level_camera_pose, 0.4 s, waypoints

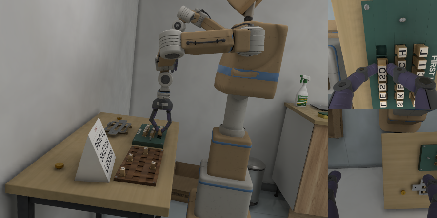R 73 136 1585, 0 100 0, -16 0 -99, 126, tips 0 -74 146, 0 74 147. L 24 387 1228, 1 100 -1, -100 1 9, 9, tips 0 13 146, 0 -12 147. Base. Camera 443, 2 23 97, 99 -11 0
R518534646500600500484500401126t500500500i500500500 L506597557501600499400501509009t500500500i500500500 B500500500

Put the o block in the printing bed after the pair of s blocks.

L506598557500600500400500509000t500496499i500507497
